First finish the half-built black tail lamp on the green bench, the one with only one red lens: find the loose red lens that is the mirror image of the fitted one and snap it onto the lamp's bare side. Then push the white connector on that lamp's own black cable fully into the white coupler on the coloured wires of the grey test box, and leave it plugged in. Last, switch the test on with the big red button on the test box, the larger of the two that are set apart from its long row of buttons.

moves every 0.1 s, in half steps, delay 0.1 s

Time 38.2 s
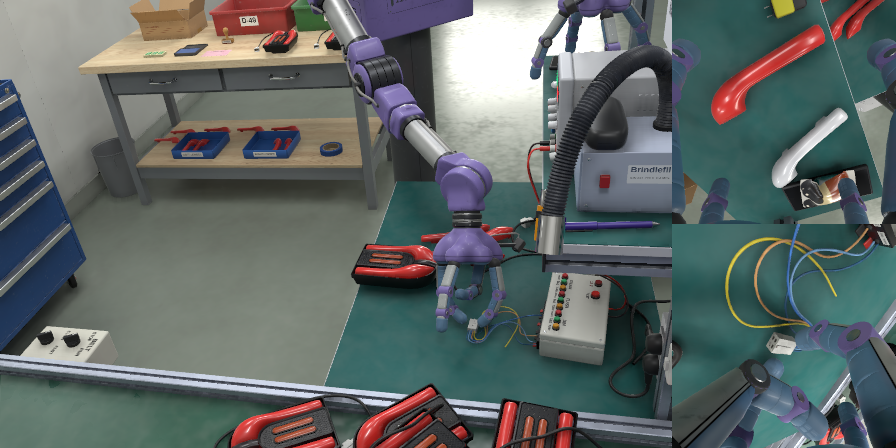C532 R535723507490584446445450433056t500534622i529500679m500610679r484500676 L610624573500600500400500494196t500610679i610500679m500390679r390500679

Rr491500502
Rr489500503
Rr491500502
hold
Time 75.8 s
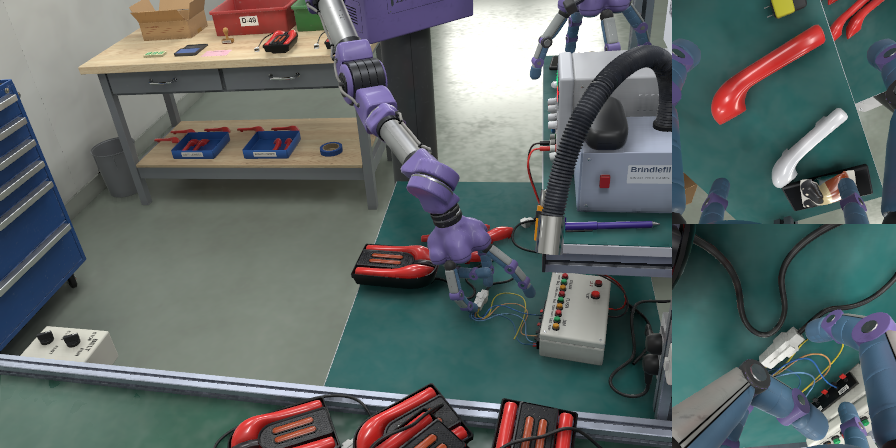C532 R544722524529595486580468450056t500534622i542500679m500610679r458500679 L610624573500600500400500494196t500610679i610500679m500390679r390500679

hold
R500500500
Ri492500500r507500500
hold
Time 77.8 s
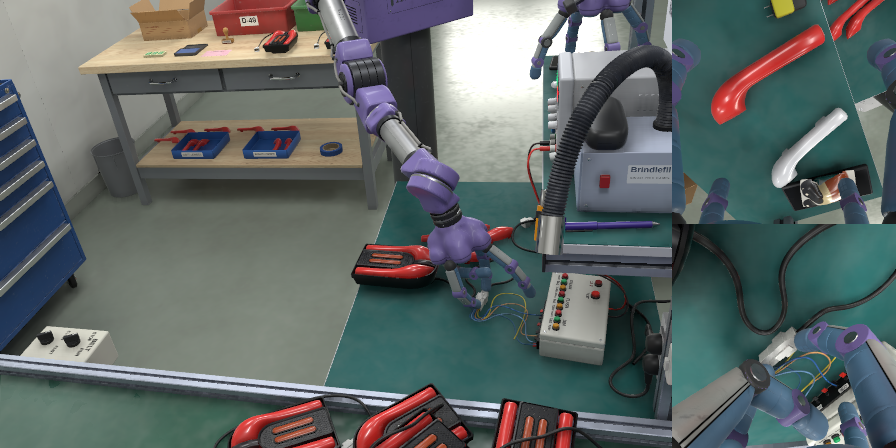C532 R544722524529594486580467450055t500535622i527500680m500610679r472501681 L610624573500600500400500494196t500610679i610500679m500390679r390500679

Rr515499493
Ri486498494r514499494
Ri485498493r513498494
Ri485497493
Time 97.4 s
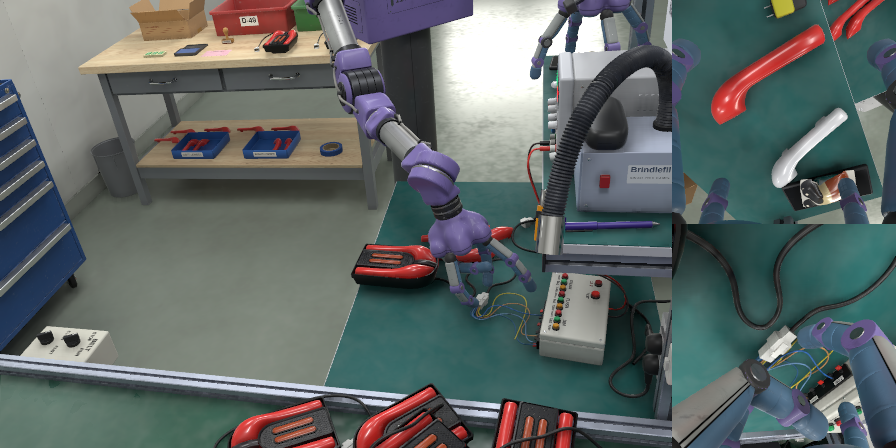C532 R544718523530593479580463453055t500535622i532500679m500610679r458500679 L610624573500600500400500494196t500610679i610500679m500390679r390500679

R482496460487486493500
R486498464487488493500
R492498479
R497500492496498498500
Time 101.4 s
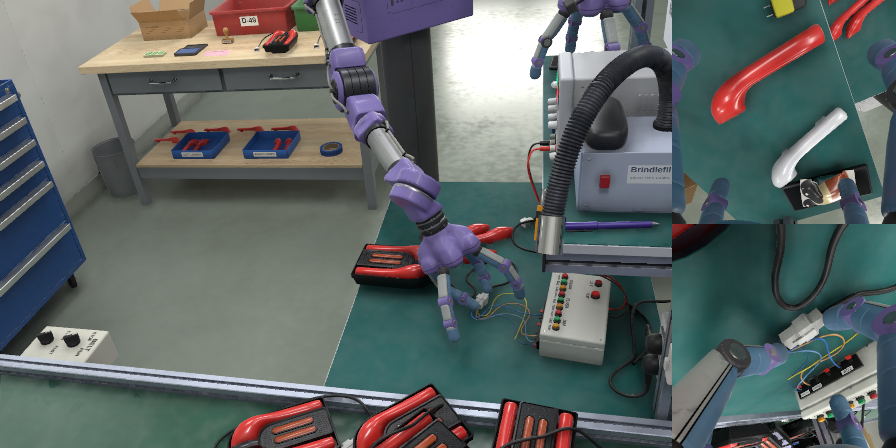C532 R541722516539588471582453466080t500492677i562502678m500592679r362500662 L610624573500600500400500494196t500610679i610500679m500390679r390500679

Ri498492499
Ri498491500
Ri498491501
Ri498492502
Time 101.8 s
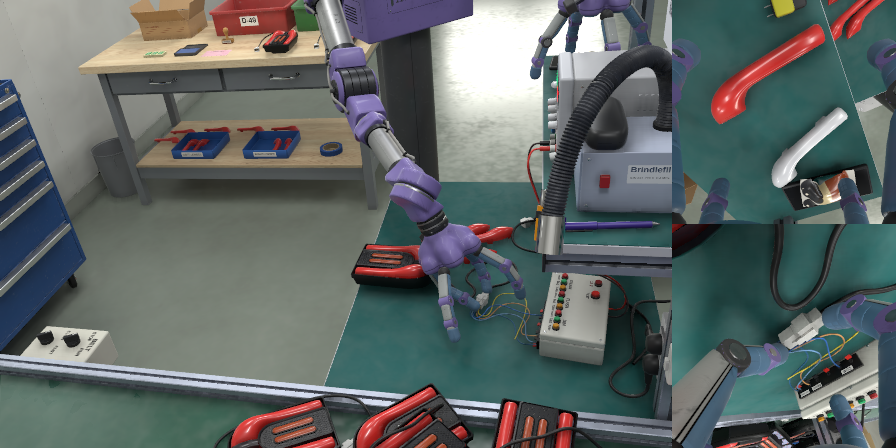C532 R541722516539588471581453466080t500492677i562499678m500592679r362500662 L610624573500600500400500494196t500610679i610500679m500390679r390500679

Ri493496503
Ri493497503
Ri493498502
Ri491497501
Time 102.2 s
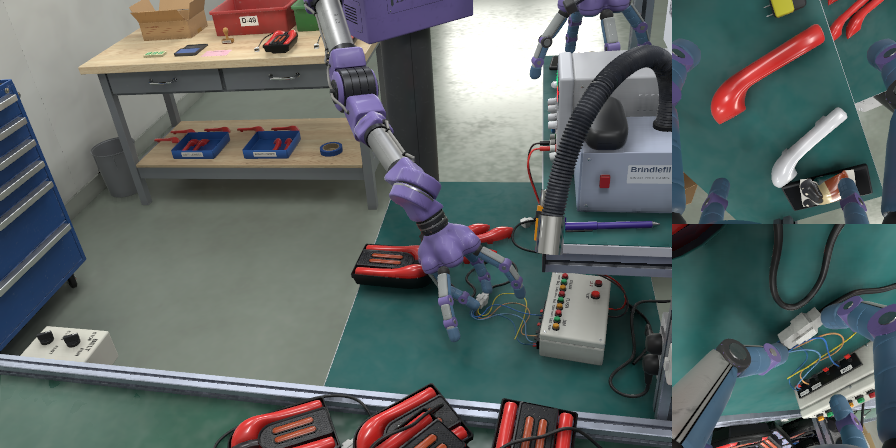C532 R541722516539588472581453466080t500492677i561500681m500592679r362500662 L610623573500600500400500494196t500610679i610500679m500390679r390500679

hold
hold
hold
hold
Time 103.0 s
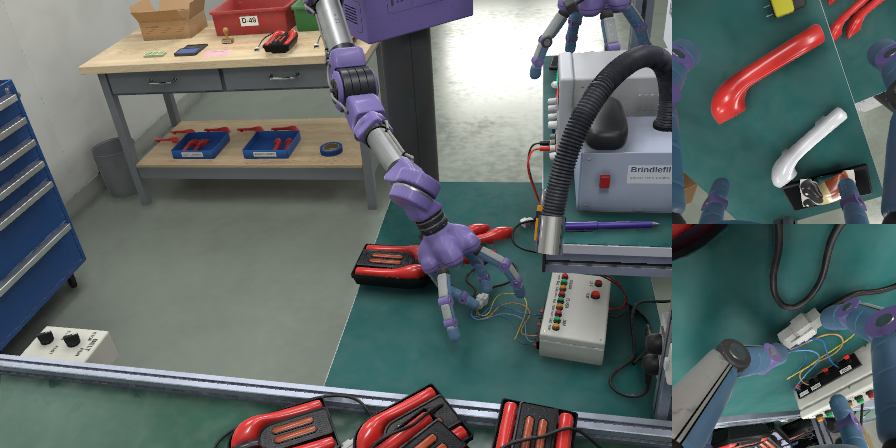C532 R541722516539588472581453466080t500492677i560501681m500592679r362500662 L610623573500600500400500494196t500610679i610500679m500390679r390500679

hold
hold
hold
hold
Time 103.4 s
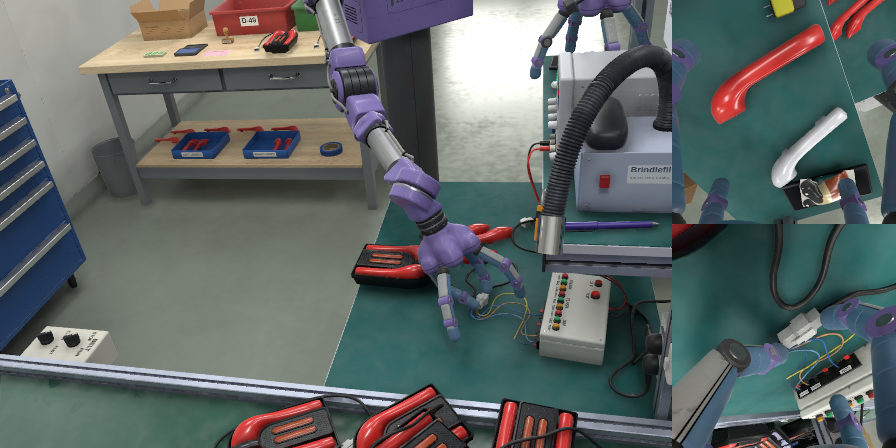C532 R541722516539588472581453466080t500492677i560501681m500592679r362500662 L610623573500600500400500494196t500610679i610500679m500390679r390500679

hold
hold
hold
hold
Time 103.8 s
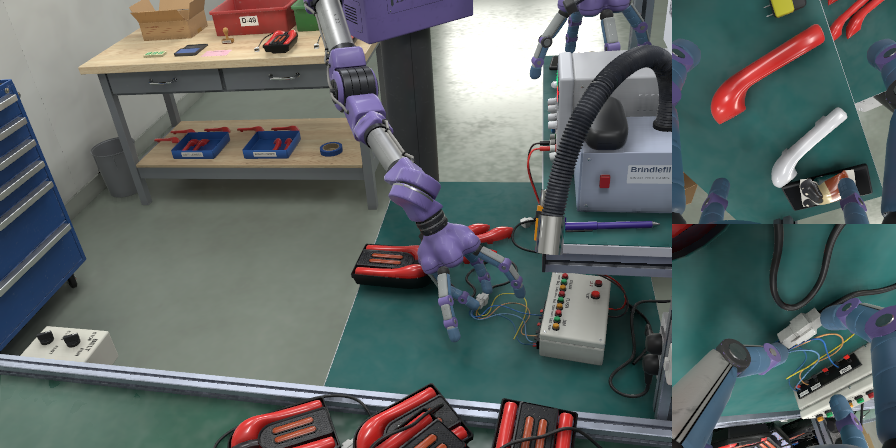C532 R541722516539588472581453466081t500492677i560501681m500592679r362500662 L610623573500600500400500494196t500610679i610500679m500390679r390500679

hold
hold
hold
hold
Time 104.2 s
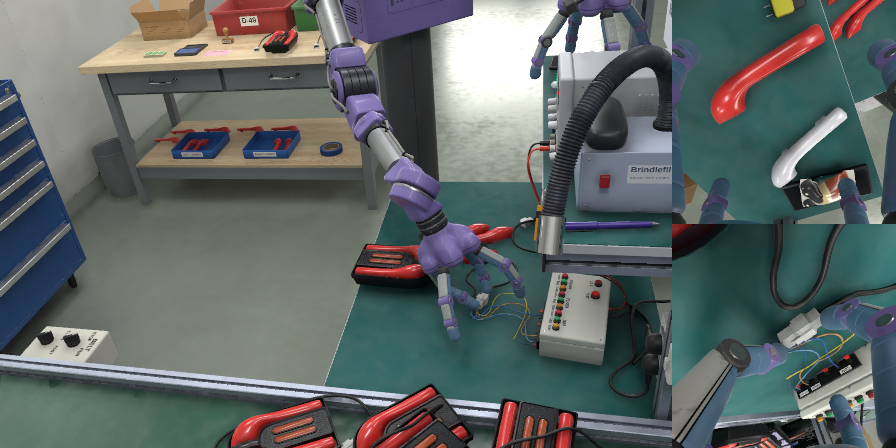C532 R541722516539588472581453466081t500492677i560501681m500592679r362500662 L610623573500600500400500494196t500610679i610500679m500390679r390500679

hold
hold
hold
hold
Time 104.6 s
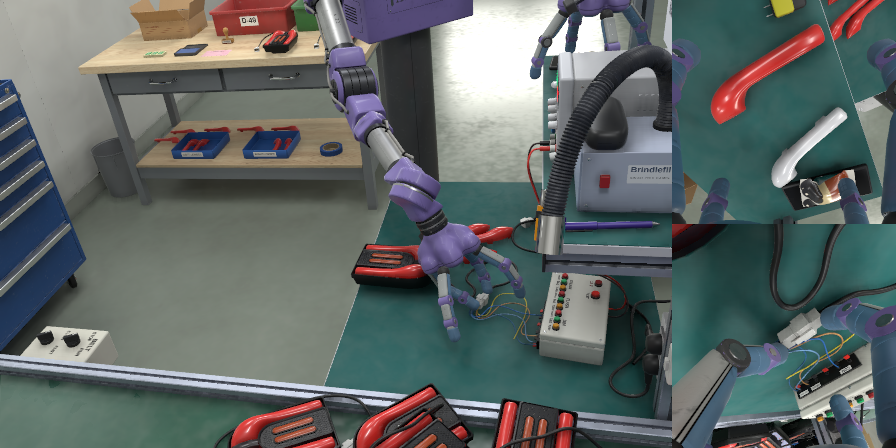C532 R541722516539588472581453466080t500492677i560501681m500592679r362500662 L610623573500600500400500494196t500610679i610500679m500390679r390500679

hold
hold
hold
hold
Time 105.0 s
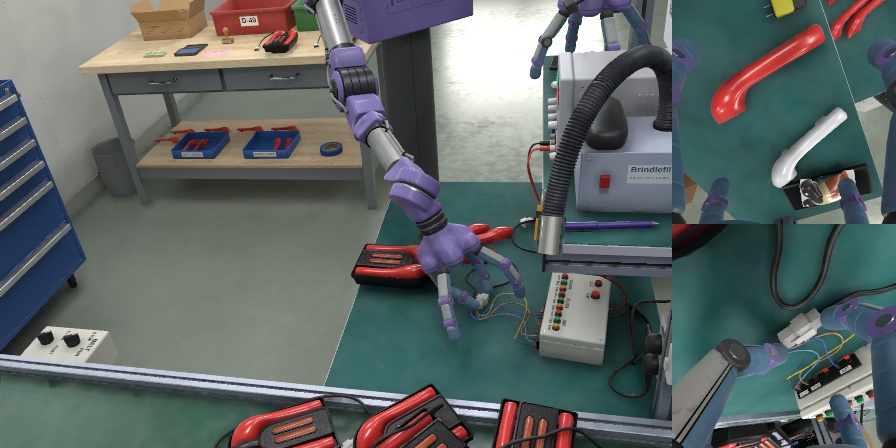C532 R541722516539588472581453466081t500492677i560501681m500592679r362500662 L610623573500600500400500494196t500610679i610500679m500390679r390500679

hold
hold
hold
hold
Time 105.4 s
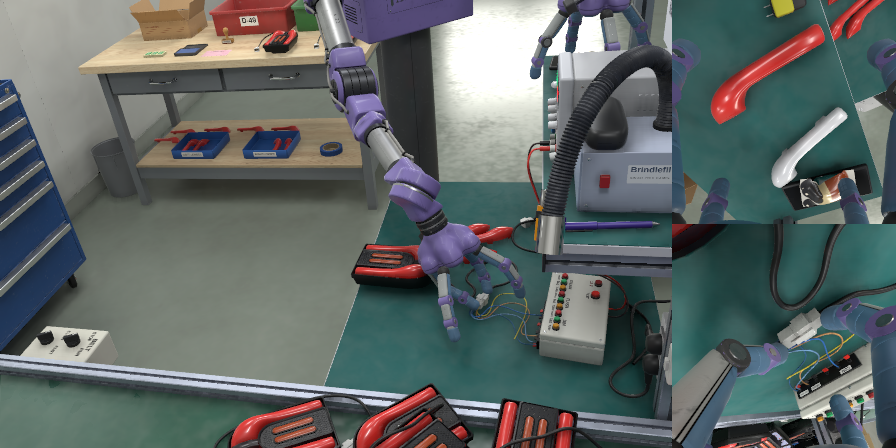C532 R541722516539588472581453466081t500492677i560501681m500592679r362500662 L610623573500600500400500494196t500610679i610500679m500390679r390500679

hold
hold
hold
hold
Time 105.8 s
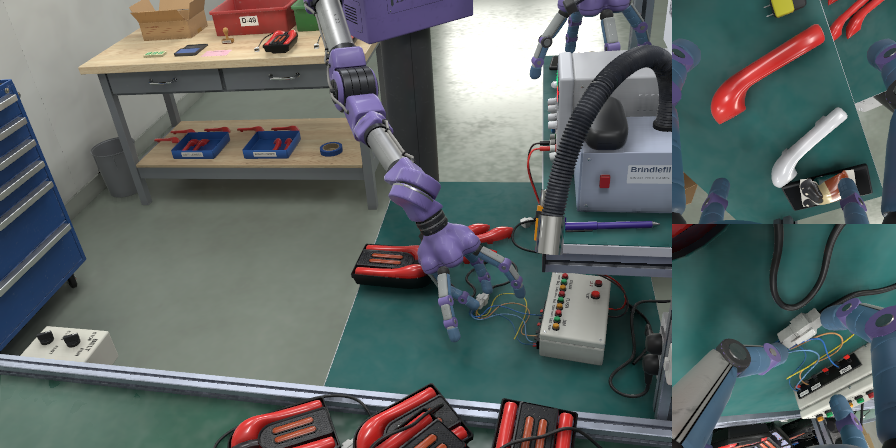C532 R541722516539588472581453466080t500492677i560501681m500592679r362500662 L610623573500600500400500494196t500610679i610500679m500390679r390500679

R502518500494502503500
R504522502491502505500
R506526505
R507528507493502505500i492496500
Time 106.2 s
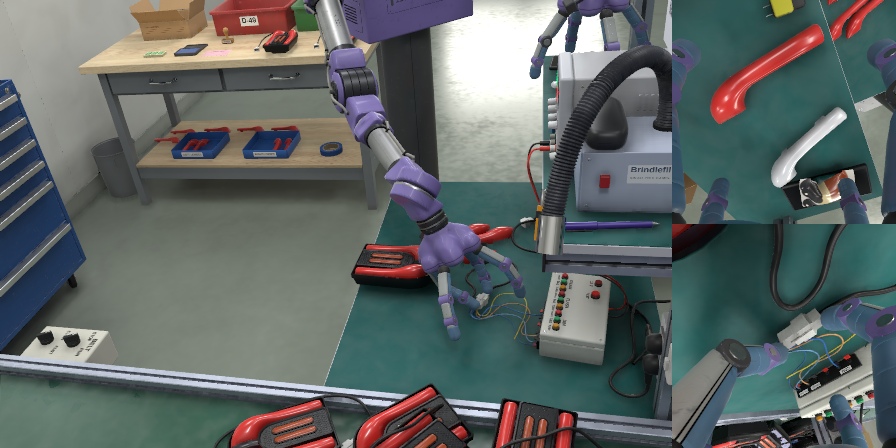C532 R541722516538587470582453467080t500492677i560501681m500592679r362500662 L610623573500600500400500494196t500610679i610500679m500390679r390500679

R509530509
R511530511
R511530513t500501501
R513530515 L500502498
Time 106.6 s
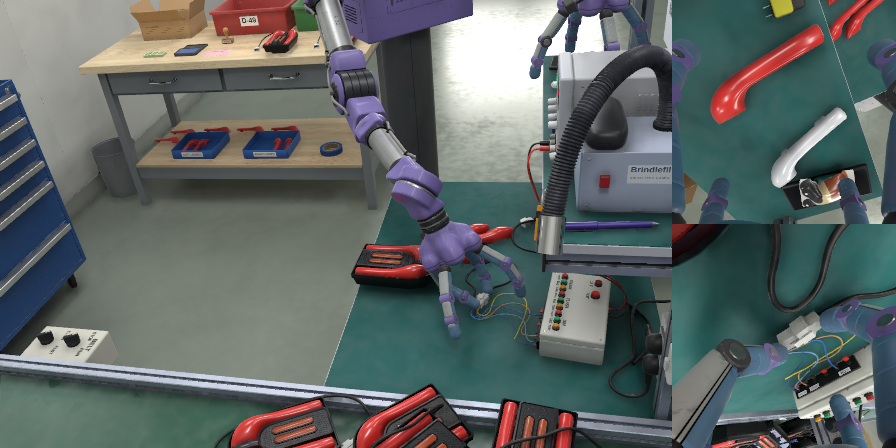C532 R542722517538587470582453468080t500492677i558502680m500592679r362500662 L610623573500600500400500494196t500610679i610500679m500390679r390500679

R513530515496502504500
R513530513
Rt500499500
Rt500497500
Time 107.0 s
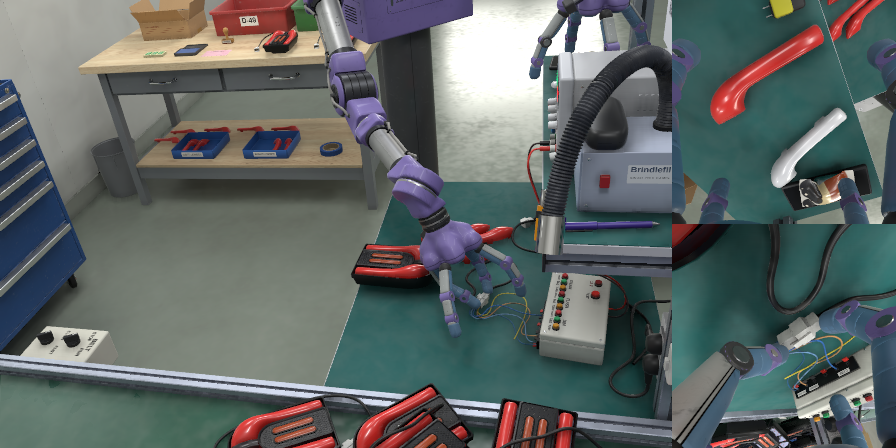C532 R542722517537587469583454468080t500493678i557502680m500592679r362500662 L610623573500600500400500494196t500610679i610500679m500390679r390500679

Rt500496500
Rt500496501
hold
Rt500500502i494496501
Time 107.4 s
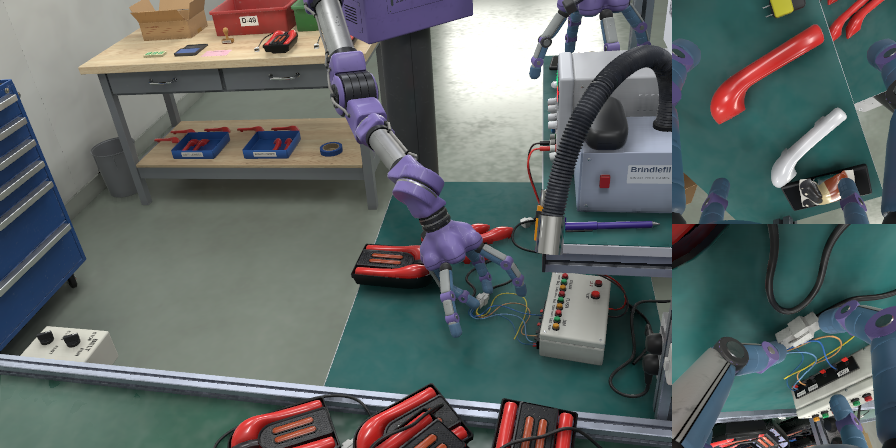C532 R542722518537588469583454468083t500489678i557502680m500592679r362500662 L610623573500600500400500494196t500610679i610500679m500390679r390500679

Rt500503501i494496501
R511532511t500506499
Rt500506499
Rt500505498
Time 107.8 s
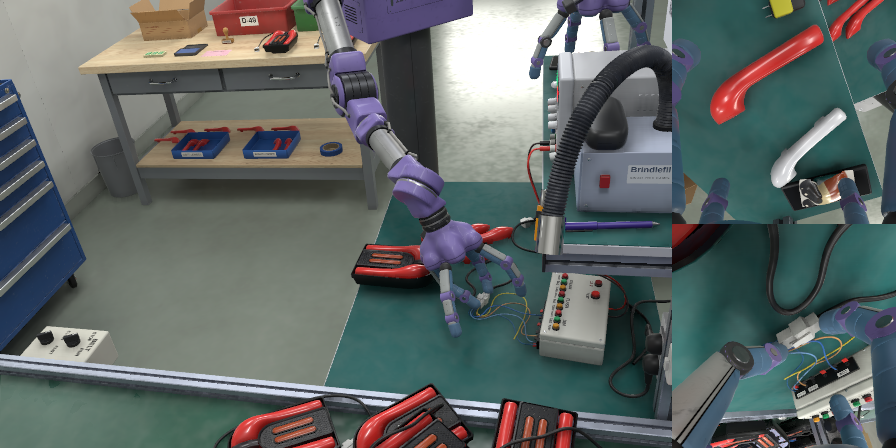C532 R542722518537588469583454468079t500493679i557503680m500592679r362500662 L609623573500600500400500494196t500610679i610500679m500390679r390500679

Rt500502497
Rt500500496
Rt500496497
Rt500495498i494495501
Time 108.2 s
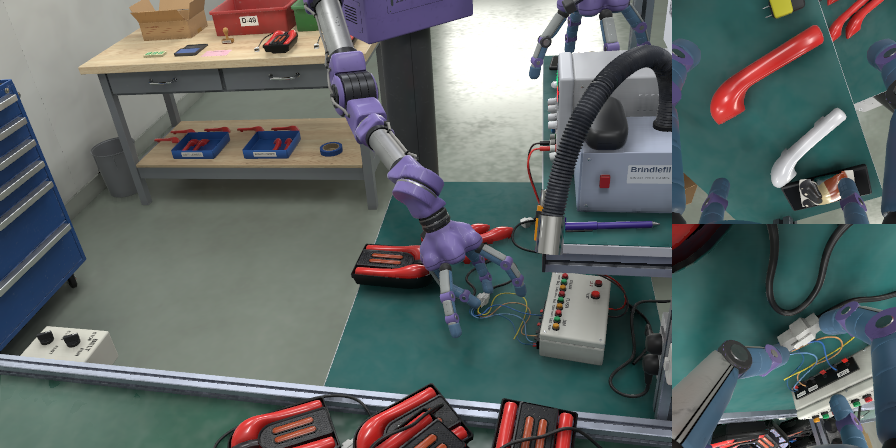C532 R542722518537588469583454468080t500492676i556503680m500592679r362500662 L609623573500600500400500494196t500610679i610500679m500390679r390500679

Rt500495502
Rt500501502
L502502498
hold
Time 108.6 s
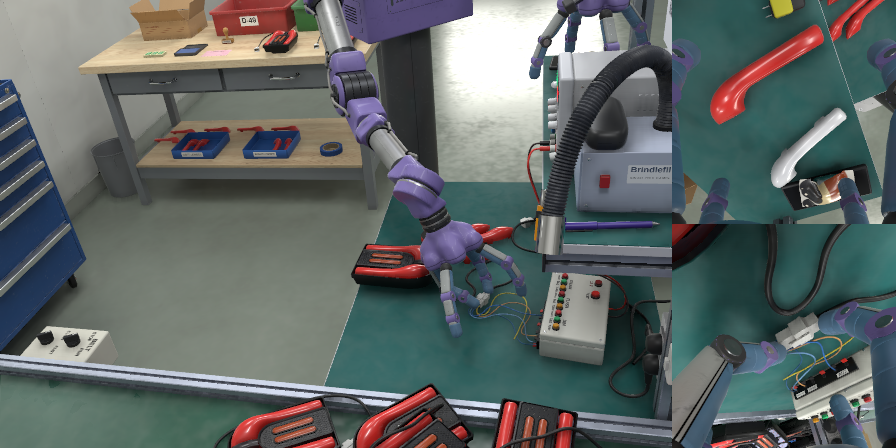C532 R542722518537588469583454468082t500491677i556503680m500592679r362500662 L610623573500600500400500494196t500610679i610500679m500390679r390500679

hold
R513530511
R515532516498500502500
R516532518
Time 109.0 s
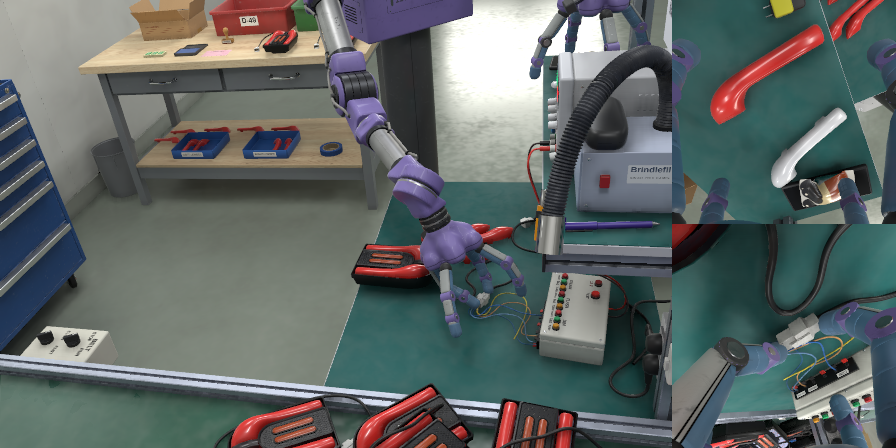C532 R542722518537588469583454468082t500491677i556503680m500592679r362500662 L610624573500600500400500494196t500610679i610500679m500390679r390500679

R518534520498500502500
R518534520498498502500
R518536520
R514536518
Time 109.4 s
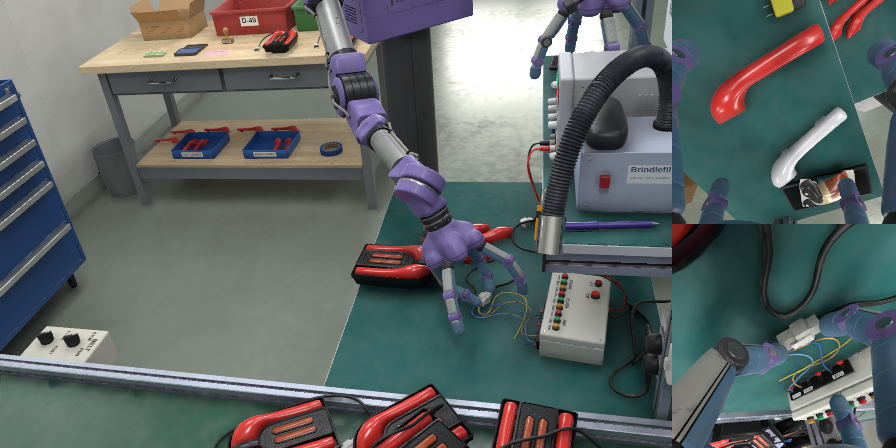C532 R543722519537587469583454470081t500491677i555505680m500592679r362500662 L610624573500600500400500494196t500610679i610500679m500390679r390500679

hold
hold
hold
hold
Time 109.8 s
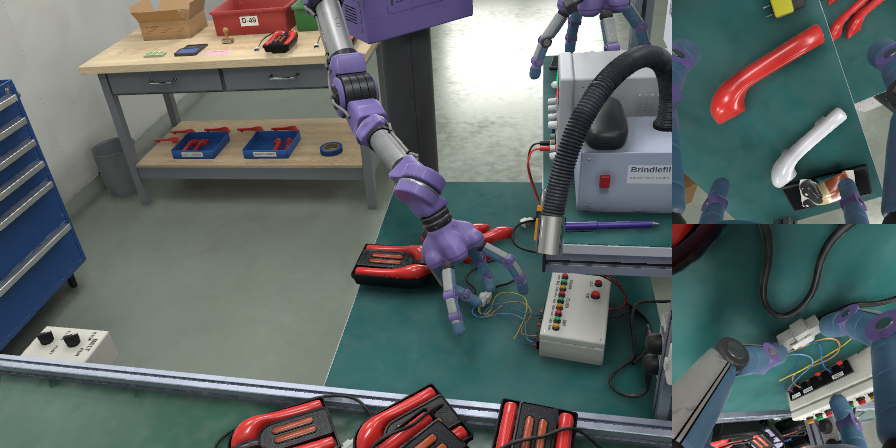C532 R543722519537587469583454470081t500491677i555505680m500592679r362500662 L610624573500600500400500494196t500610679i610500679m500390679r390500679

hold
hold
hold
hold
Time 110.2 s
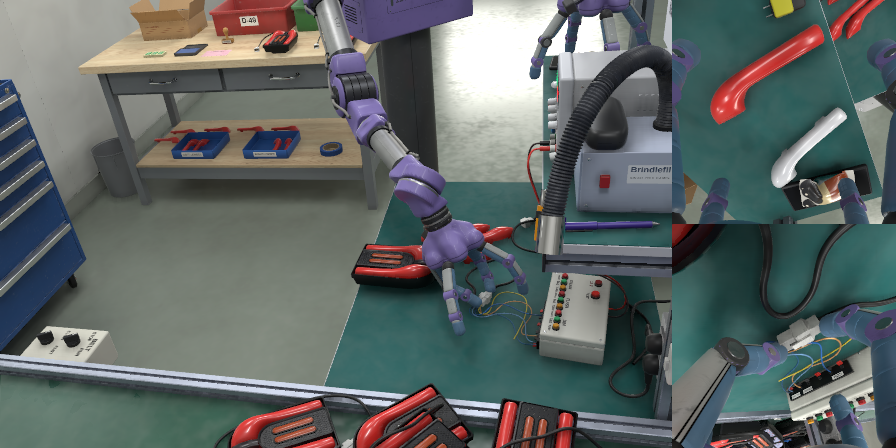C532 R543722519537587469583454470081t500491677i555505680m500592679r362500662 L610624573500600500400500494196t500610679i610500679m500390679r390500679

hold
hold
hold
hold
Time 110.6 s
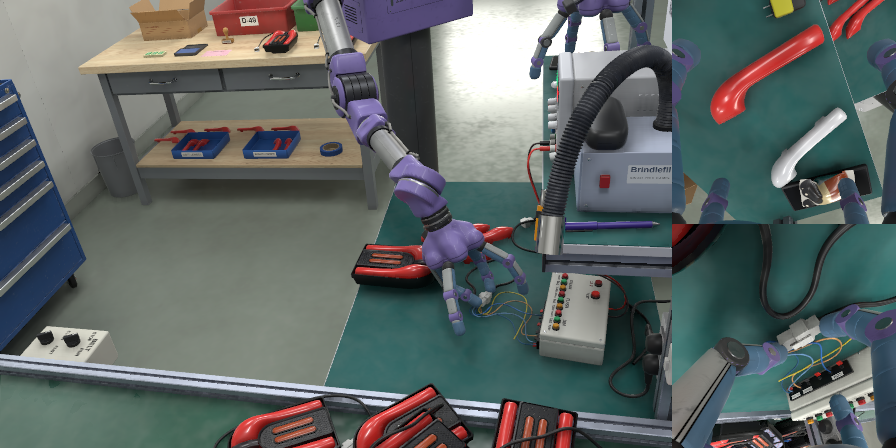C532 R543722519538587469583454470081t500491677i555505680m500592679r362500662 L610624573500600500400500494196t500610679i610500679m500390679r390500679

hold
hold
hold
hold
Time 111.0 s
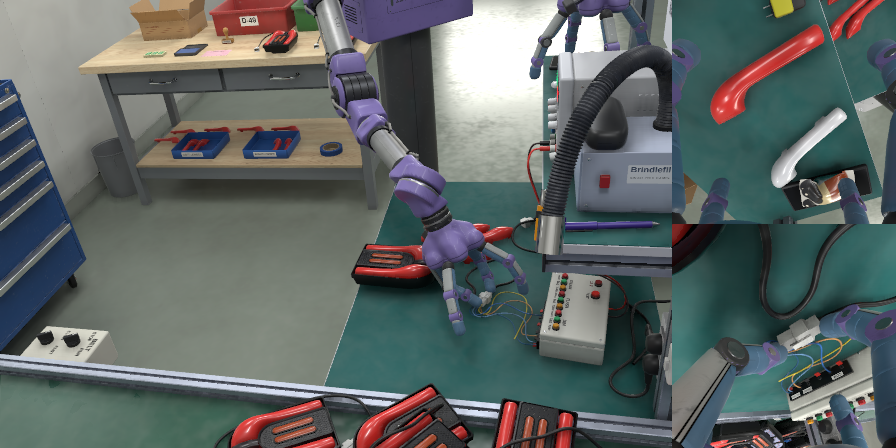C532 R543722519538587469583454470081t500491677i555506680m500592679r362500662 L610624573500600500400500494196t500610679i610500679m500390679r390500679

hold
hold
hold
hold
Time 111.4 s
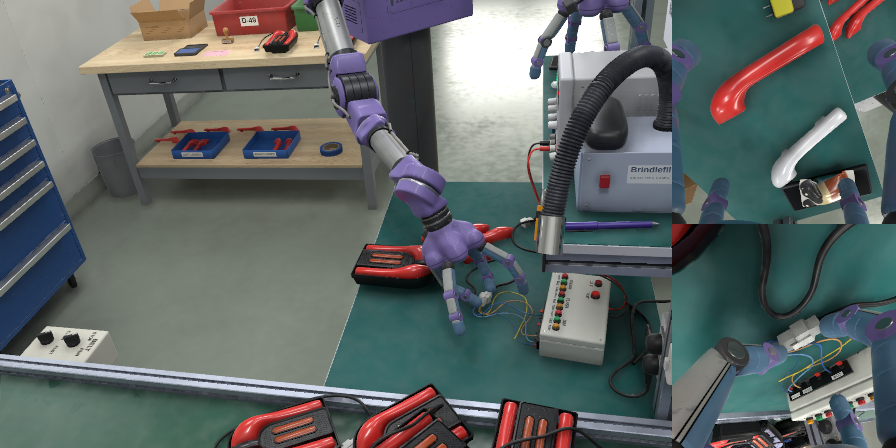C532 R543722519538587469583454470081t500491677i555506680m500592679r362500662 L610624573500600500400500494196t500610679i610500679m500390679r390500679

hold
hold
hold
hold
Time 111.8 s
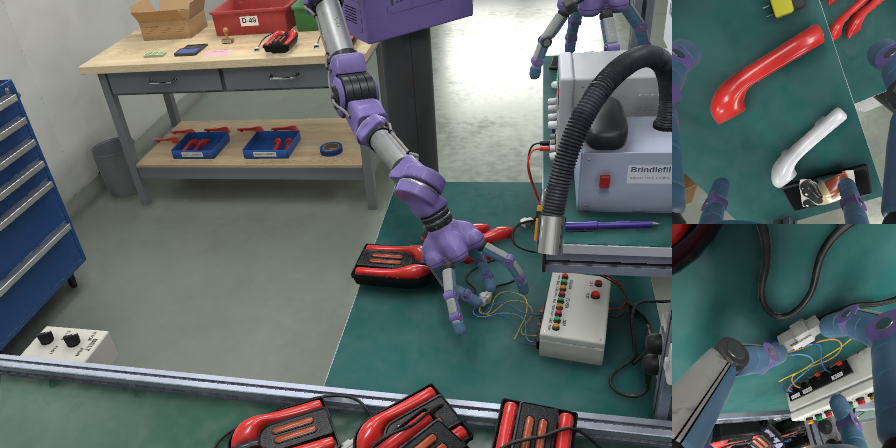C532 R543722519538587469583453470081t500491677i555506680m500592679r362500662 L610624573500600500400500494196t500610679i610500679m500390679r390500679

hold
Ri493493502
hold
hold
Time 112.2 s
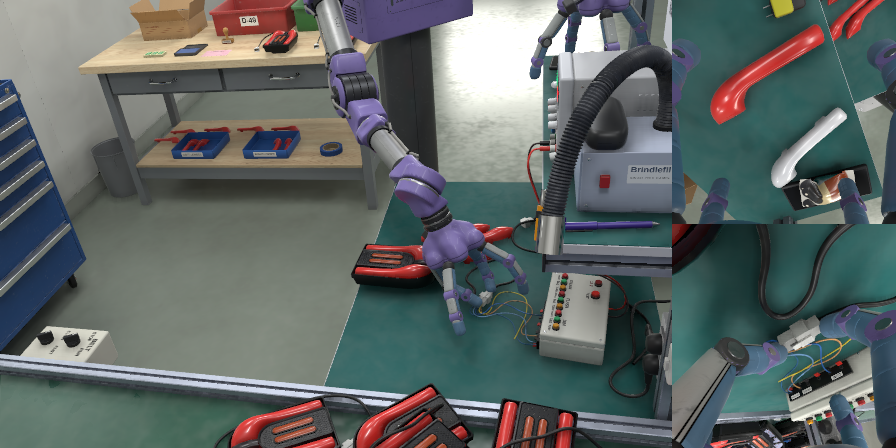C532 R543722519538587469583453470081t500491677i554506680m500592679r362500662 L610624573500600500400500494196t500610679i610500679m500390679r390500679

hold
hold
hold
hold
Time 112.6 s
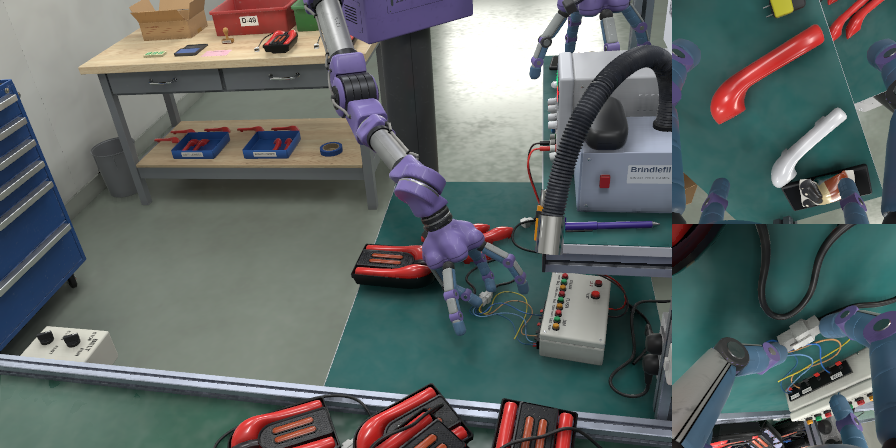C532 R543722519538587469583453470081t500491677i554506680m500592679r362500662 L610624573500600500400500494196t500610679i610500679m500390679r390500679

hold
hold
hold
hold
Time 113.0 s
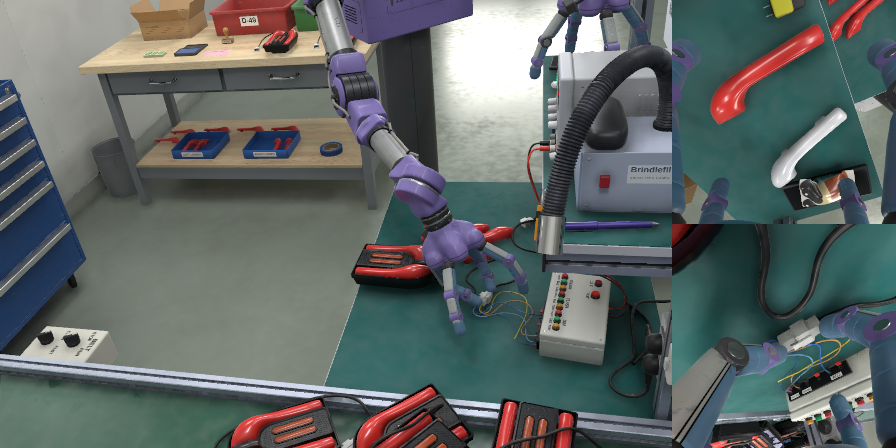C532 R543722519538587469583453470081t500491677i554506680m500592679r362500662 L610624573500600500400500494196t500610679i610500679m500390679r390500679

hold
hold
hold
hold
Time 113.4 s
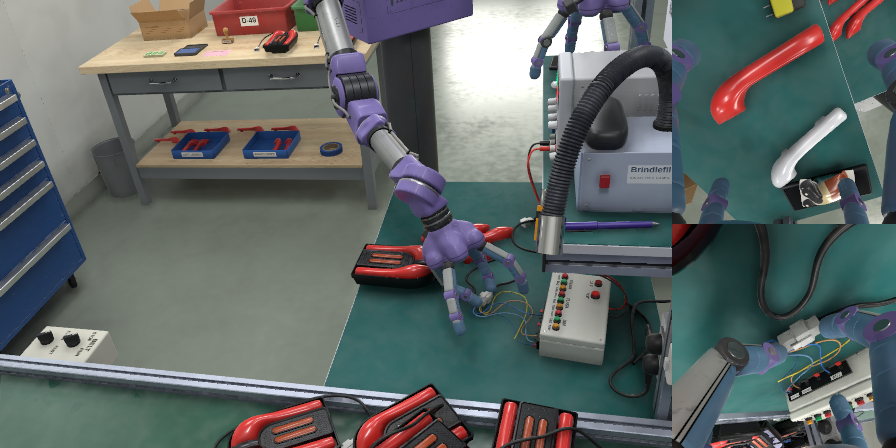C532 R543722519538587469583453470081t500491677i554506680m500592679r362500662 L610624573500600500400500494196t500610679i610500679m500390679r390500679

hold
hold
hold
hold
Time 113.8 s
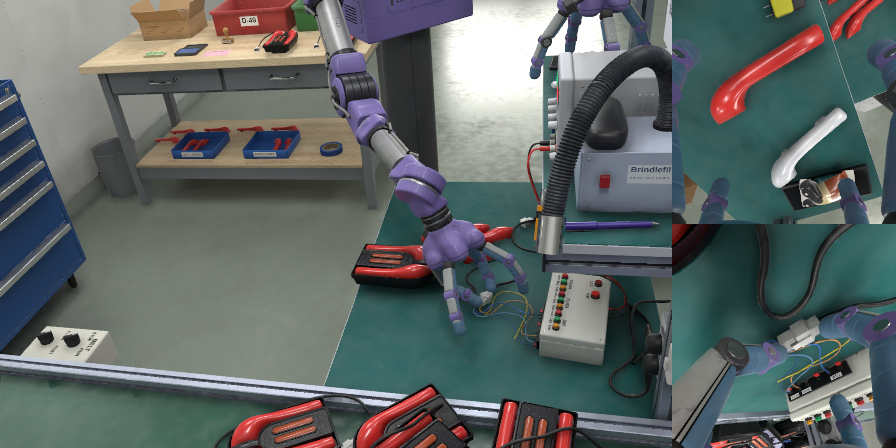C532 R543722519538587469583453470081t500491677i554506680m500592679r362500662 L610624573500600500400500494196t500610679i610500679m500390679r390500679

hold
hold
hold
hold
